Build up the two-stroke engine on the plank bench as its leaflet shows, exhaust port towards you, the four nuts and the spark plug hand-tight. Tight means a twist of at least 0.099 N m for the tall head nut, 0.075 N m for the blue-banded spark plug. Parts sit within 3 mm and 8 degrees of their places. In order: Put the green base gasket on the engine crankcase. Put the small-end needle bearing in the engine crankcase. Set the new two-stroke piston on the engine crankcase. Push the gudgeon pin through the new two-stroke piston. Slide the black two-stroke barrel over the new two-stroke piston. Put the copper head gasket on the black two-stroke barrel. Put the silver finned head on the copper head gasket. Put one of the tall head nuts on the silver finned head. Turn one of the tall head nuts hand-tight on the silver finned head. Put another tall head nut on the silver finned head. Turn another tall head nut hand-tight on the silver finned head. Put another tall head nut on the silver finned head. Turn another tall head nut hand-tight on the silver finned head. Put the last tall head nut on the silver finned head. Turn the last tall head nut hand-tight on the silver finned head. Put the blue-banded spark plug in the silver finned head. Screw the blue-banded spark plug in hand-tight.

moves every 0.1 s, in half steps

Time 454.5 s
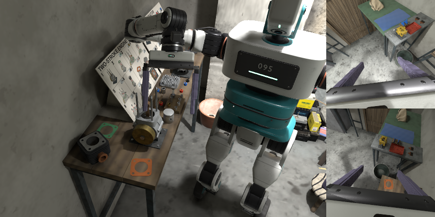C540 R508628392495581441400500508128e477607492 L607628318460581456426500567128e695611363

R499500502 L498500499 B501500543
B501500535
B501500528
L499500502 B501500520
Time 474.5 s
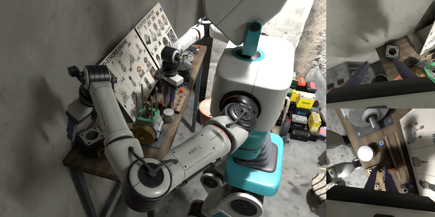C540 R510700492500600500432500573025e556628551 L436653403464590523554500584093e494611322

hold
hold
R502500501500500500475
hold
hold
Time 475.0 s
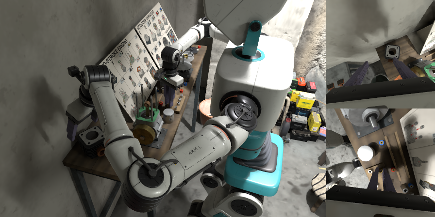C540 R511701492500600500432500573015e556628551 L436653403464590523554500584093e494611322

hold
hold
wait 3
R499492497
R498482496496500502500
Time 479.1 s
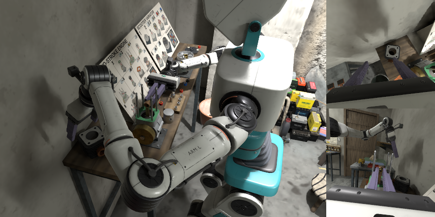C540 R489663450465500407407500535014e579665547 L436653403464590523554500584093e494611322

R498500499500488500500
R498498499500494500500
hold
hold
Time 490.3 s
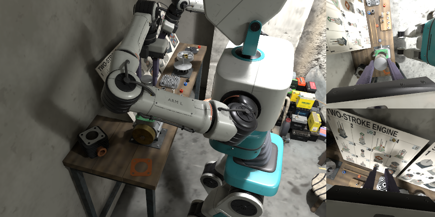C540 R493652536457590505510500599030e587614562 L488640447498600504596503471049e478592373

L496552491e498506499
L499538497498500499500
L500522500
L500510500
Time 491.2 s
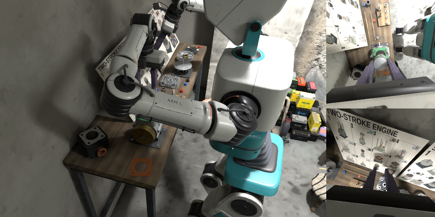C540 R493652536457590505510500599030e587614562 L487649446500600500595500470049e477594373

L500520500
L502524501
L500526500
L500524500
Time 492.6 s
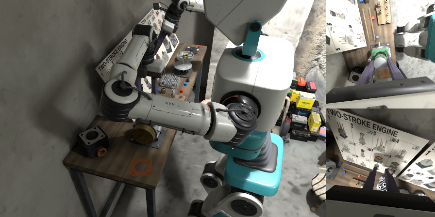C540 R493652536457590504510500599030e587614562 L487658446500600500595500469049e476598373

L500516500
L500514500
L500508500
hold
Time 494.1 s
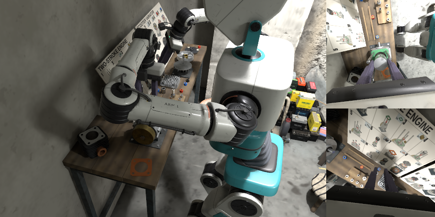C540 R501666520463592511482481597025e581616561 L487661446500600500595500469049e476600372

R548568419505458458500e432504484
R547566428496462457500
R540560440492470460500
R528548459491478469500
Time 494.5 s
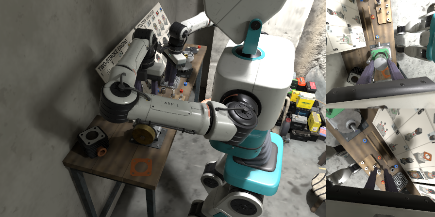C540 R511680504491599504451492587025e567618557 L487661446500600500595500469049e476599372

R516536475491488480500
R508524491495494490500
R504514498
hold
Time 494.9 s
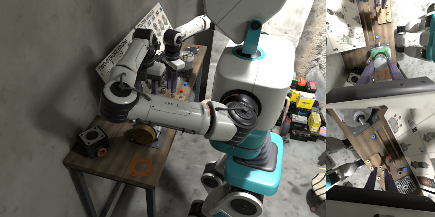C540 R513686501501600500445500584025e564621556 L487661446500600500595500469049e476599372

hold
hold
R498506499
R498516499
R498528499
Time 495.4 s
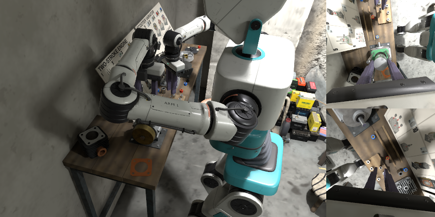C540 R513688500501600500446500584025e564622556 L487661446500600500595500469049e476599372

R498536499501502503500
R500538500
R500534500
R500524500
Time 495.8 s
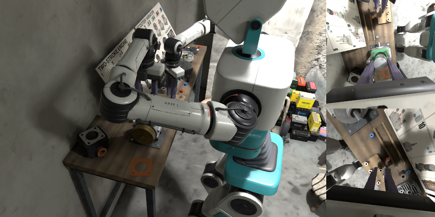C540 R513696500500600500446499584025e564626556 L487661446500600500595500469049e476599372

R501516498
hold
R500502500
R500500500500500500475
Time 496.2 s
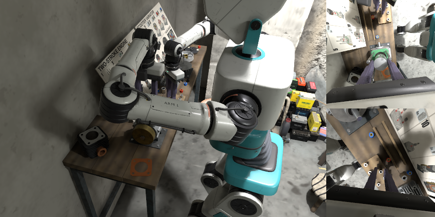C540 R513698500499600500446499584025e564627555 L487661446500600500595500469049e476599372

hold
hold
hold
hold
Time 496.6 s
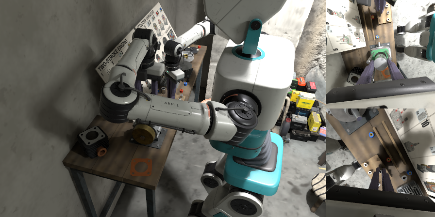C540 R513698500499600500446499584010e564627555 L487661446500600500595500469049e476599372

hold
hold
hold
R500490500
R498480499497498501500
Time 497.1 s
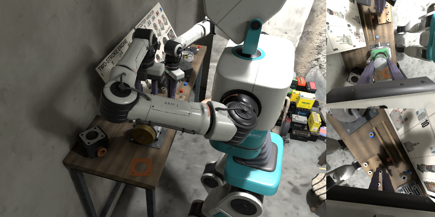C540 R513697500499600500446499584010e564626556 L487661446500600500595500469049e476599372

R496466495493496503500
R493454489485492505500
R485450474469486511500
R480454464456480517500
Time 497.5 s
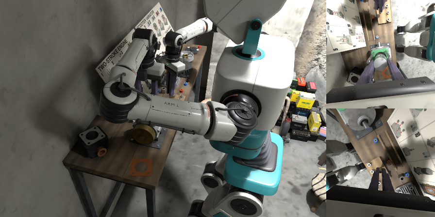C540 R511688497495599487441507580010e569624558 L487661446500600500595500469049e476599372

R475460456445474524500
R470462450436472531500
R469462448434472537500
R470460450436474542500
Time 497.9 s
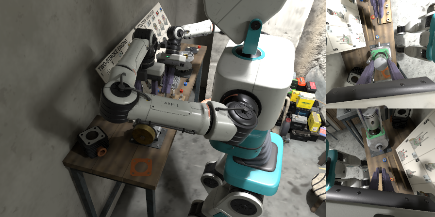C540 R505679487482580443422524558010e583631561 L487661446500600500595500469049e476599372

R470458453436478545500
R470456453437480548500
R471454456439484549500e512564484
R472456459441490548500
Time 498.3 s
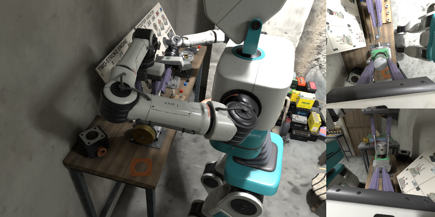C540 R499669477472536411408515535010e589643559 L487661446500600500595500469049e476599372

R474462458450494542500
R479470458463496533500
R485480460477498521500
R489490465489500510500
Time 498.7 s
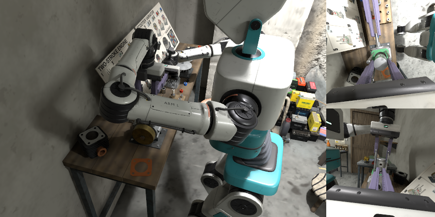C540 R494663468470502405405501530010e586658553 L487661446500600500595500469049e476599372

R493496474495500504500
R496500483
hold
hold
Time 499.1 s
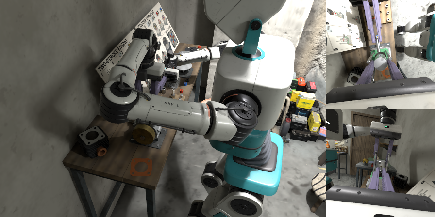C540 R493662464470499405405500530010e585660551 L487661446500600500595500469049e476599372

hold
R499500497
R499500494 L502498501501502498500
R498498492501498498500
R498498492 L500498500500502500500
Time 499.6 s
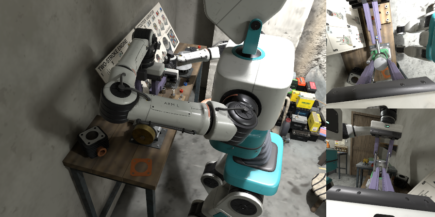C540 R493662463471500404404500529010e584660551 L488661446500600500595500469049e475600372

R498500492
R499500494
hold
hold
R501500498
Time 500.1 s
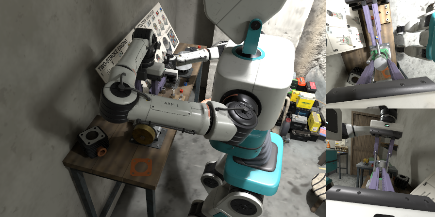C540 R492662462471500404404500529010e583660551 L487661446500600500595500468049e475599372

R499500494
R496500491
R496500491
R497500489
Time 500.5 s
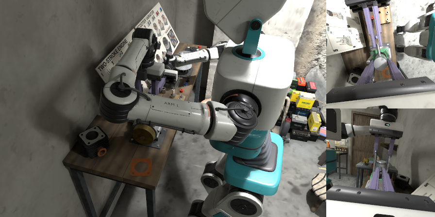C540 R492662460471500404404500529010e582660550 L487661446500600500595500468049e476599372

R497498489
R497500489
R497500489
R497500489
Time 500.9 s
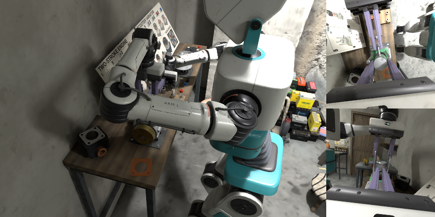C540 R491662458471500404404500529010e581661549 L488661446500600500595500468049e475599372

R497500489
R497500489
R497500489
R497500489
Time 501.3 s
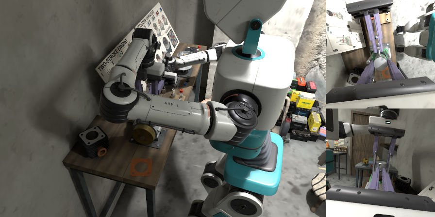C540 R490662455471500404404500529010e579661549 L488661446500600500595500468049e475599372

R497500489
R497500489
R497500489
R497500489
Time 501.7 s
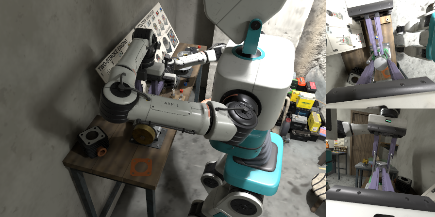C540 R490662453471500404404500529010e578662548 L488661446500600500595500468049e475599372

hold
R499500497
hold
hold
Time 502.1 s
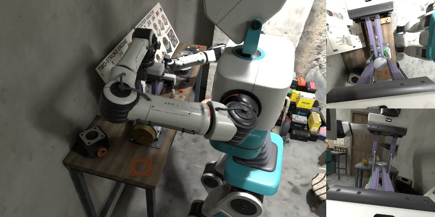C540 R489662452471500404404500529010e577662548 L488661446500600500595500468049e475599372

R500500500500498500510
hold
hold
hold
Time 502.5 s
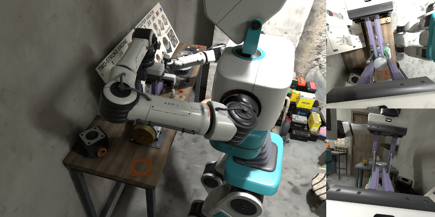C540 R489662452472500404404500528014e577662547 L488661446500600500595500468049e475599372

hold
hold
hold
R503500507
R504502512503502499500
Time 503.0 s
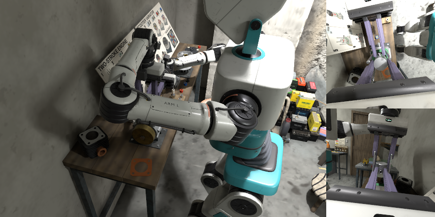C540 R489662453472500404404500528020e577662548 L487661446500600500595500468049e475599372

R504504517508500498500
R505506515515500495500
R504512512523500493500 L500500500
R502512508529500492500e486442526
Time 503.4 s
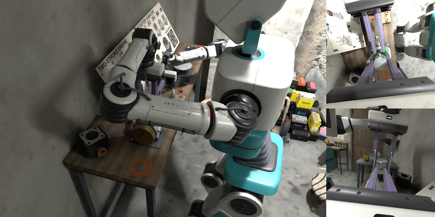C540 R490664456471512405404500529020e578656551 L487661446500600500595500468049e475599372

R501510506526500493500
R502508504518500494500
R501506503509500496500
R499502502
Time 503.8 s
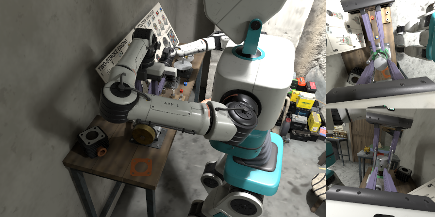C540 R491666457472526408404500529020e576648555 L488661446500600500595500468049e475600372

hold
R500498500500500500480
hold
hold
hold
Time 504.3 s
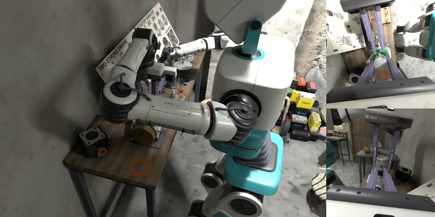C540 R491665457472526408404500529020e576648555 L488661446500600500595500468049e475600372

hold
hold
hold
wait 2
R499500497
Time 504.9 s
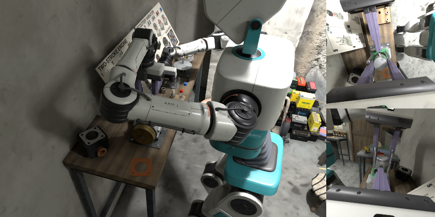C540 R491665457472526408404500529000e576648555 L488661446500600500595500468049e475600372

R499500494
R497500489
R497500486
R496500488
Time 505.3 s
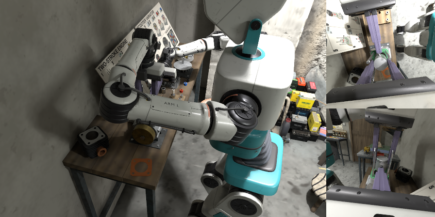C540 R490665455472526408404500529000e574648554 L487661446500600500595500468049e475600372

R497500489
R497500489
R498500492
hold
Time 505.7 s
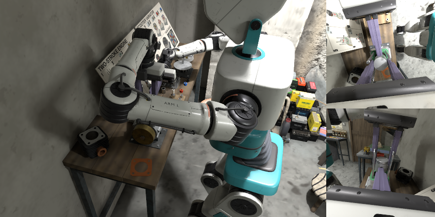C540 R489665452472526408404500529000e573649553 L487661446500600500595500468049e475599372

R498500499
hold
hold
L502500501501500498515
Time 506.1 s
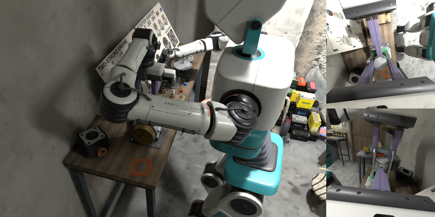C540 R489665452472526408404500529000e573649553 L487661446500600500595500468049e475599372

hold
hold
hold
hold
hold
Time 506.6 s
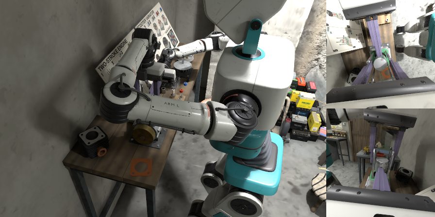C540 R489665452472526408404500529000e572649553 L488661446501600500595499468064e475600372

hold
hold
R504500509 L500490500
R508500521 L500474500
R512500541502502497500 L500452500
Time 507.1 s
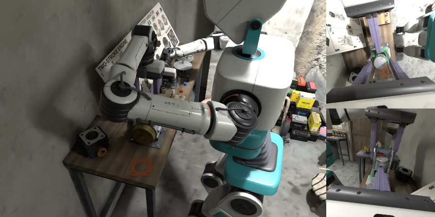C540 R490665456472527408404501529000e574648554 L488657446501600500595499468064e476599372

R514498556507504493530 L498434499499500502540
R512494571514512481500 L492426490499500502540
R510490582525522468500 L480430478500500500540
R507486587534534457500 L461452461502500501540
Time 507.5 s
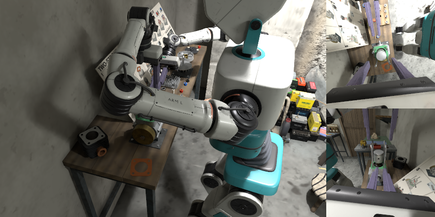C540 R493664472467545417410513542027e582638560 L484642443500600501595500468093e478592371

R503482589540542452500 L442478450502498504539
R500480590541552453500 L424504448507488511500
R499478592541560457500 L413526455513478520500
R500476594538564465500 L408542466522468525500e511528422
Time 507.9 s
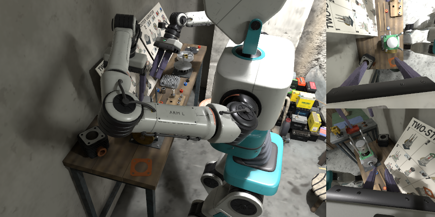C540 R493659493460578451442520579030e585620562 L467644433489599508597513480104e479596357

R502474595536566473500 L406550477530456528500
R503474586533564481500 L407558487535446524500
R501476574529556487500e482452491 L410566493538442514500
R500484552521540492500e484464492 L415574496537442502500
